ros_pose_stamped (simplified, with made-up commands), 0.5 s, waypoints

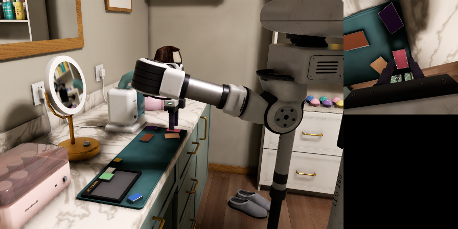R 483 -389 37, 0 0 -100, -39 -92 0, 44. Camera 612 737 444, -10 -95 -30, -99 10 1
pose: {position: {x: 0.4834, y: -0.3891, z: 0.0369}, orientation: {x: 0.980, y: -0.198, z: -0.002, w: 0.001}}
gripper: {position: 0.0435}

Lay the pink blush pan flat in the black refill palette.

pose: {position: {x: 0.4841, y: -0.3899, z: 0.0275}, orientation: {x: 0.979, y: -0.203, z: -0.002, w: 0.001}}
